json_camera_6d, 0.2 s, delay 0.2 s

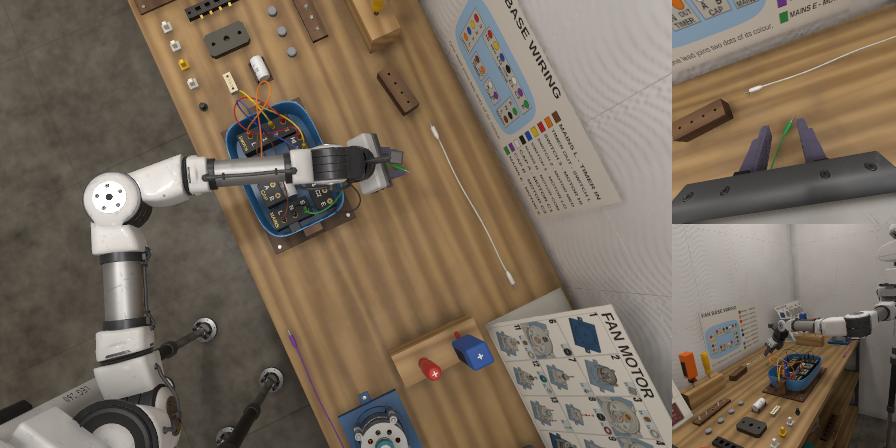R 125 -129 1027, 62 -11 78, 29 95 -10, 36. Base. Camera 1943, 0 -9 -100
{"arm": {"position": [0.125, -0.129, 1.027], "rotation": [0.731, -0.287, -0.619, 0.292, 0.952, -0.097], "gripper": 0.036}, "base": [0.000, 0.000, 0.000]}

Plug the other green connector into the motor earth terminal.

{"arm": {"position": [0.132, -0.127, 1.072], "rotation": [0.692, -0.250, -0.677, 0.254, 0.962, -0.096], "gripper": 0.036}, "base": [0.000, 0.000, 0.000]}
